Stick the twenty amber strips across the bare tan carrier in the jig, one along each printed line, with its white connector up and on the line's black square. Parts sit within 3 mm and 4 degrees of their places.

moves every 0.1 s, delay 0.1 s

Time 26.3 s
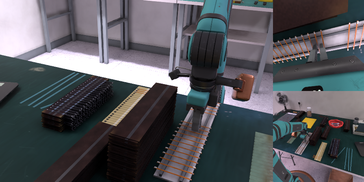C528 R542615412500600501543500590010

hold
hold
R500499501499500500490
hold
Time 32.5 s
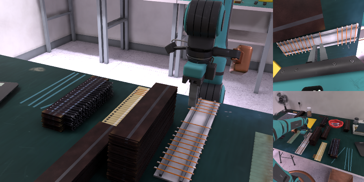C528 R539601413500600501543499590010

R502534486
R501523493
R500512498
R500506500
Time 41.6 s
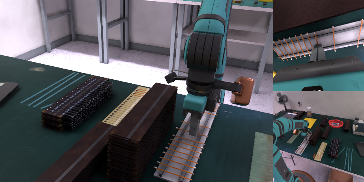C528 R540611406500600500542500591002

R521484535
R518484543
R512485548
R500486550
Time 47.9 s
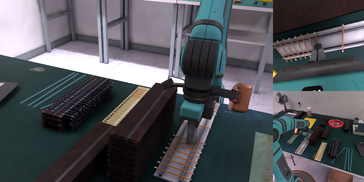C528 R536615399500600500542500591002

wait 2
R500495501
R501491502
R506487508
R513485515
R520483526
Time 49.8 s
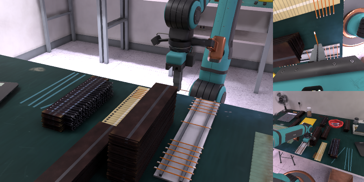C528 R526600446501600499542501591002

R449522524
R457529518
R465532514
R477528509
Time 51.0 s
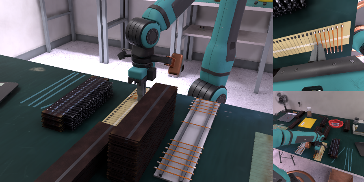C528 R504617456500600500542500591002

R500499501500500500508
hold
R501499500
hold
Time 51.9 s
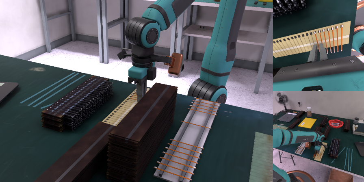C528 R504616456500600500542500591010

R500468493
R501457487
R502451481
R505449474
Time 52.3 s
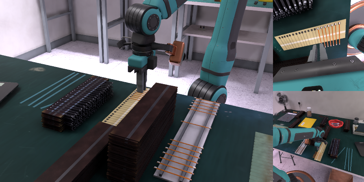C528 R504601451500600500542500591010

R508450468
R513454461500500500500
R518460456
R524470451
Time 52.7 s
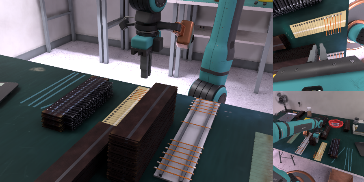C528 R508584438500600500543500590010

R528480448
R531492446
R532501445
R531513445
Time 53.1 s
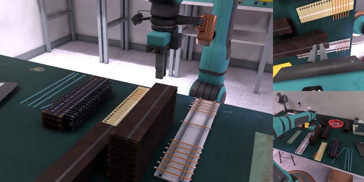C528 R519580418500600501543500590010

R529522447
R524534452
R518542456
R512548462
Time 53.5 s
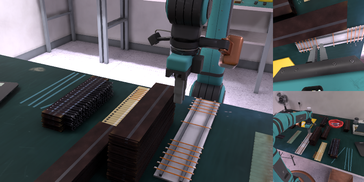C528 R528591399500600501543500590010

R508551467
R505548473
R502543479
R500532487
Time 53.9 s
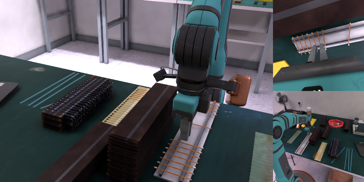C528 R530608388500600501543500590010

R500521494
R500511498
R500506500
R500502500
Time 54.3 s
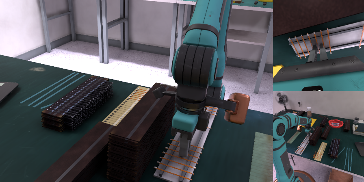C528 R530615386500600500542500591010

hold
hold
R501499501500500500490
hold
hold
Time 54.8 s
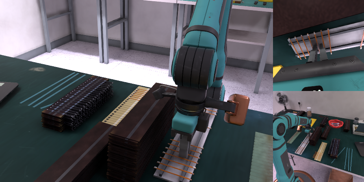C528 R530615386500600500542500591002

R500499500
hold
hold
R500499501
hold
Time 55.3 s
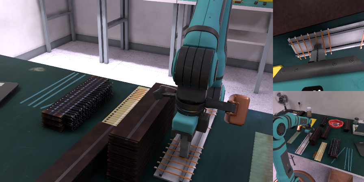C528 R530615386500600500542500591002

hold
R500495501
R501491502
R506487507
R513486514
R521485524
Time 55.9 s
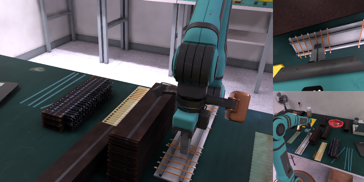C528 R531612387500600500543500591002

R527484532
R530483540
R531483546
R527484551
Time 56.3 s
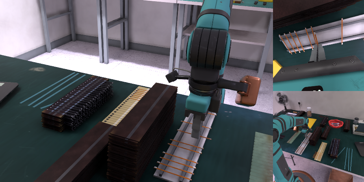C528 R541606399500600500542500591002

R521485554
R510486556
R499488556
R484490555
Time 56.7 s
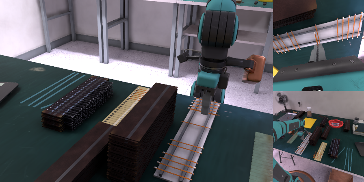C528 R548601419500600499542501591002

R471493553
R459496549
R452499543
R446504536
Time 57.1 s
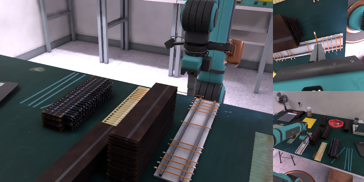C528 R537599438501600499542500591002

R444509531
R443516526
R446523521
R453529516
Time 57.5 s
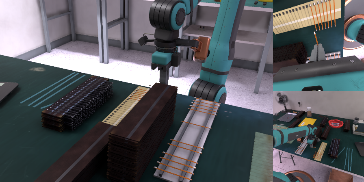C528 R516603450501600499542500591002

R462532511
R475527507
R486520503
R495512501
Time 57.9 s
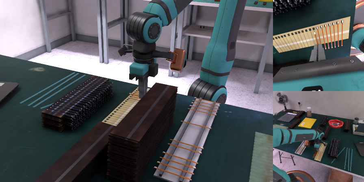C528 R504614453501600500543500591002

R498507500
hold
hold
hold
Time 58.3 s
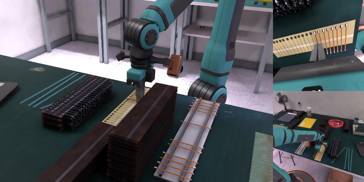C528 R503617453500600500542500591002

R501499501500500500510
R501499501500500500508
hold
hold
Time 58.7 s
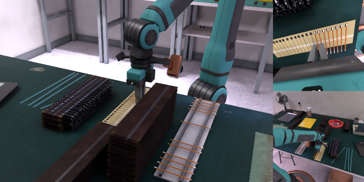C528 R503617453500600500542500591010

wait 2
R500495500
R500490500
R500478497
R500468493
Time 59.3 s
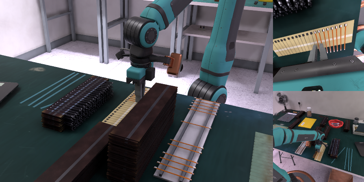C528 R503614453500600500542500591010

R500457486
R501452479
R504449472
R508449466
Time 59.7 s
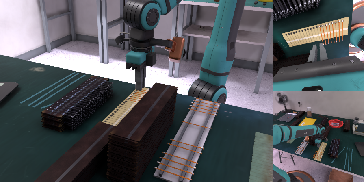C528 R503597446500600500543500590010

R513454460
R518461455
R523471450
R528480446
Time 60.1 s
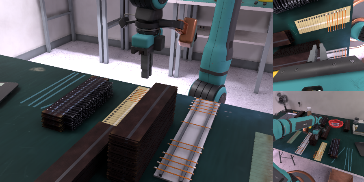C528 R508583432500600501543499590010

R531492444
R532501444
R530513446
R528522447
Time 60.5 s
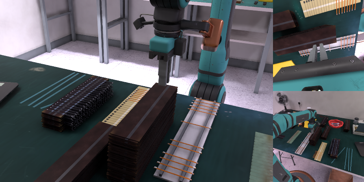C528 R519580411500600501543499590010

R523533451
R518541455
R512548462
R507551467
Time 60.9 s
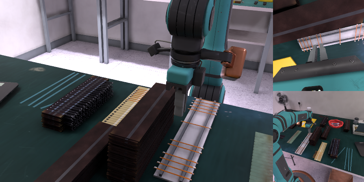C528 R527595391500600501543499590010

R504549473
R502544478
R501532486
R500521493
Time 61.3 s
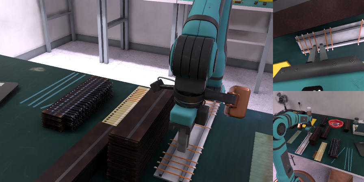C528 R528612382500600501543499590010

R500511498
R500506500
hold
hold
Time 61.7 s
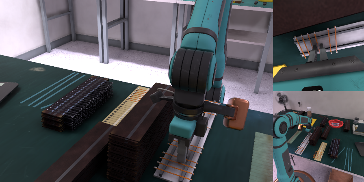C528 R528615381500600500542500591010

hold
R500499501500500500490
hold
hold
hold
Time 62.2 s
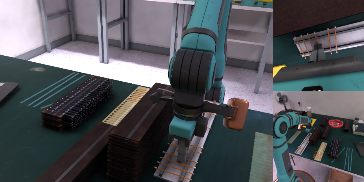C528 R528615381500600500542500591002

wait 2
R501495500
R501491502
R506488507
R512487516
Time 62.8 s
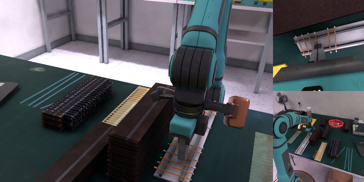C528 R528613382500600500543500591002

R520487526
R525486535
R529487544
R531486550
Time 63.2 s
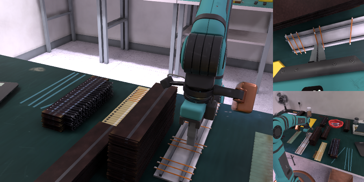C528 R537608394500600500542500591002

R529487555
R525488558
R516489559
R508490559
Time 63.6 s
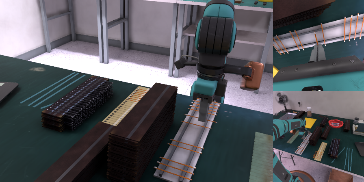C528 R547604415500600500542500591002

R493491556
R480493553
R467495548
R458497544
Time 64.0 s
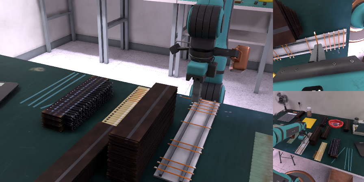C528 R541601435501600499542500591002

R450500539
R445503535
R444507529
R445510523
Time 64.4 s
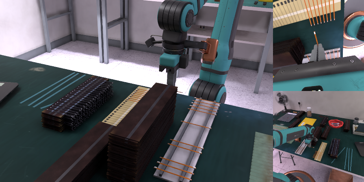C528 R522603448501600499542500591002

R451515516
R457519510
R466523503
R475523498
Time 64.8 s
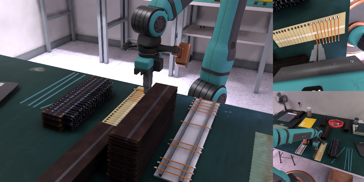C528 R506609452501600500543499591002

R485520495
R493515495
R497510497
R499506499
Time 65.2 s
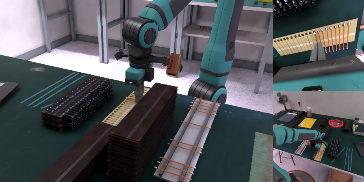C528 R502616451500600501543499591002

hold
hold
R501499501
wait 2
R501499500500500500510
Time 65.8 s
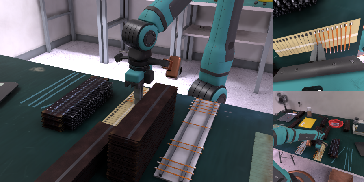C528 R502617451500600500542500591002

R500499500500500500508
hold
R500499501
R501499501
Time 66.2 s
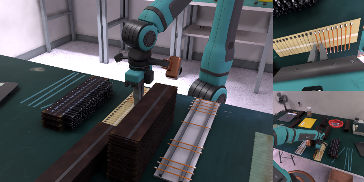C528 R501617450500600500542499591010

hold
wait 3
R501495501
R500490500
R499477496
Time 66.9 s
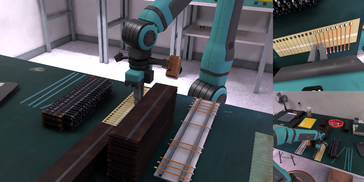C528 R502616451500600500542499591010

R497466490
R498455482
R499450474
R503449467
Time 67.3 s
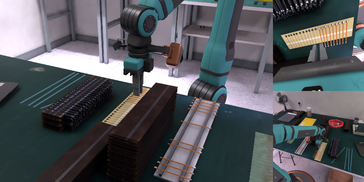C528 R501601444500600500543500590010

R506450462
R512456456499500500500
R517463451
R523473447
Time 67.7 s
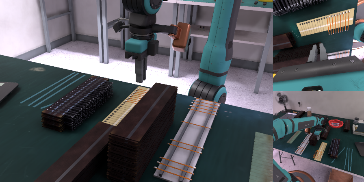C528 R504584428500600500543500590010

R527482445
R530492444
R531501444
R529511444
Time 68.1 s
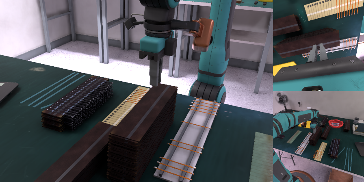C528 R515580408500600500543500590010

R526520445
R521531449
R516539453
R510546458
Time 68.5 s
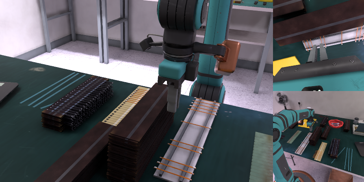C528 R523590388500600501543500590010

R506550462
R503550468
R501545474
R499533483
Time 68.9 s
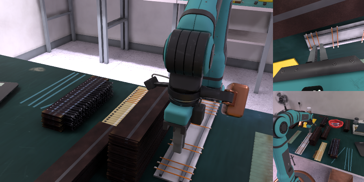C528 R524608375500600500543500590010

R499522491
R500511497
R501506500
hold
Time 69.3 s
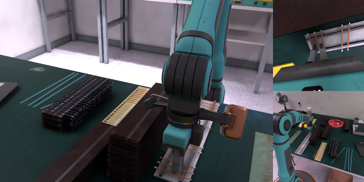C528 R524615372500600500543500590010

R500501501
hold
hold
hold
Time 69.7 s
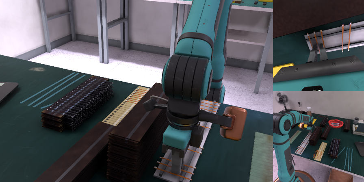C528 R524615372500600500543500591010

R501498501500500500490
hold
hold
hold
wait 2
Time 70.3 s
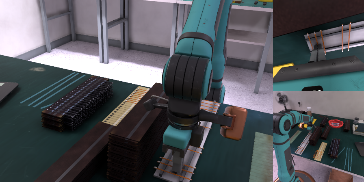C528 R524615372500600500543500591002

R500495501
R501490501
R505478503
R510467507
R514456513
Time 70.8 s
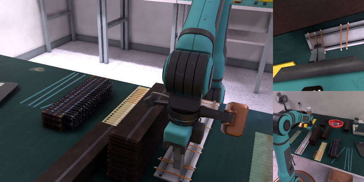C528 R525610373500600500543500591002

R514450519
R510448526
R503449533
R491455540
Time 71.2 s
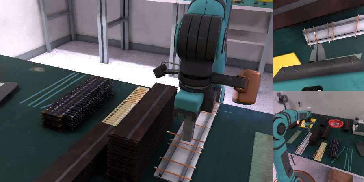C528 R529592381500600500542500591002

R480462545
R471472549
R465480550
R462489551
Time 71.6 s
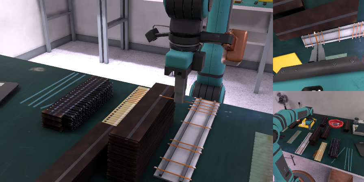C528 R523580395501600499542500591002

R460496551
R460503551
R460510551
R463518551
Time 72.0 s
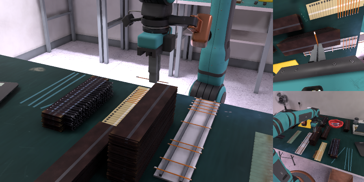C528 R507578416501600499542500591002

R468525550
R477535547
R486544544
R497551538
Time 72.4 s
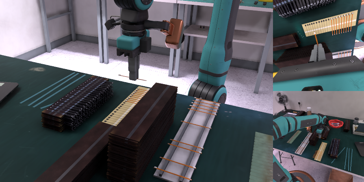C528 R496588434501600499542500591002

R505554532
R510553525
R513547519
R511534513
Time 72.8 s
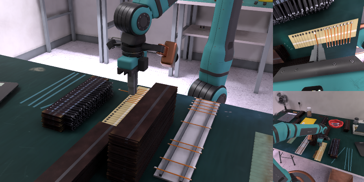C528 R498608445500600500543500591002

R508521507
R504511503
R502506501
hold
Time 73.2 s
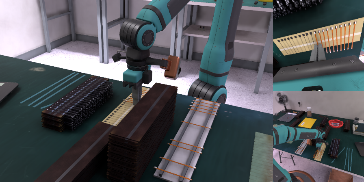C528 R500617448500600500543500590002

hold
R500499501
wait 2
R501499500500500500510
R501499500500500500508
